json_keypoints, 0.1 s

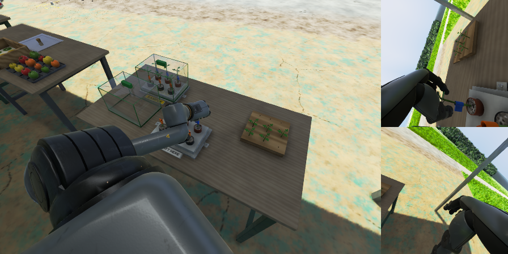R 514 -304 1390, 0 0 -100, 100 0 0, 96, tips 17 -13 122, 29 106 123, 6 107 125, -18 107 121. L 462 455 953, 31 45 -84, -94 26 -21, 14, tips 16 -25 123, 25 -67 125, 6 -44 75, -13 -40 66. Base. Head 52 50. Camera 98 60 1517, 40 50 -77, 78 -62 0
{"right": {"points": [513.7, -303.7, 1510.2, 455.6, -303.6, 1390.2, 571.6, -303.7, 1390.1], "thumb": [16.8, -12.8, 121.9], "index": [29.1, 106.0, 123.5], "middle": [5.6, 107.0, 124.6], "ring": [-18.0, 106.8, 121.1]}, "left": {"points": [425.1, 401.0, 1053.5, 446.0, 459.8, 949.6, 477.8, 451.2, 956.6], "thumb": [16.5, -25.2, 123.5], "index": [25.3, -66.9, 125.1], "middle": [5.6, -43.8, 74.6], "ring": [-13.1, -40.2, 66.2]}, "base": [0.0, 0.0, 0.000], "head": [0.899, 0.873]}

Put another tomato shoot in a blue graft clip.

{"right": {"points": [513.6, -303.8, 1510.2, 455.6, -303.7, 1390.2, 571.6, -303.8, 1390.2], "thumb": [16.8, -12.7, 121.9]}, "left": {"points": [419.1, 392.5, 1068.5, 439.9, 451.4, 964.6, 472.1, 442.6, 971.7], "thumb": [16.6, -25.3, 123.5], "index": [25.2, -66.8, 125.1], "middle": [5.6, -43.9, 73.9], "ring": [-13.2, -40.2, 66.3]}, "base": [0.1, 0.0, 0.000]}
